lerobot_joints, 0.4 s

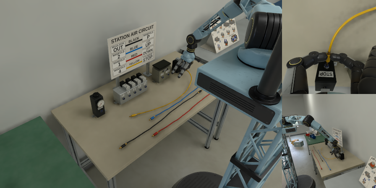R joints 57 89 36 73 -63 34 -94, 697 -404 47, 10 5 -99, -11 99 4, 5, tips 0 -16 157, 30 124 157, 0 12 159, -30 127 155. Torso joints 905. Base. Camera -213 828 1008, 59 -50 -63, -65 -76 0
{"j1.pos": 56.8, "j2.pos": 88.5, "j3.pos": 36.5, "j4.pos": 73.4, "j5.pos": -62.8, "j6.pos": 34.3, "j7.pos": -94.3, "grip.pos": 3, "thumb_x.pos": 0.0, "thumb_y.pos": -16.3, "thumb_z.pos": 156.7, "index_x.pos": 30.3, "index_y.pos": 124.3, "index_z.pos": 157.4, "middle_x.pos": 0.0, "middle_y.pos": 12.1, "middle_z.pos": 158.7, "ring_x.pos": -30.3, "ring_y.pos": 126.7, "ring_z.pos": 154.7, "t1.pos": 904.7, "forward.pos": 0.0, "left.pos": 0.0, "turn_left.pos": 0.0}

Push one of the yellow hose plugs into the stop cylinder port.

{"j1.pos": 56.2, "j2.pos": 88.9, "j3.pos": 36.9, "j4.pos": 72.0, "j5.pos": -62.3, "j6.pos": 34.8, "j7.pos": -94.8, "grip.pos": 0, "thumb_x.pos": 0.0, "thumb_y.pos": -0.2, "thumb_z.pos": 146.3, "index_x.pos": 30.3, "index_y.pos": 125.8, "index_z.pos": 156.2, "middle_x.pos": 0.0, "middle_y.pos": -13.0, "middle_z.pos": 141.7, "ring_x.pos": -30.3, "ring_y.pos": 127.1, "ring_z.pos": 154.6, "t1.pos": 904.8, "forward.pos": 0.0, "left.pos": 0.0, "turn_left.pos": 0.0}
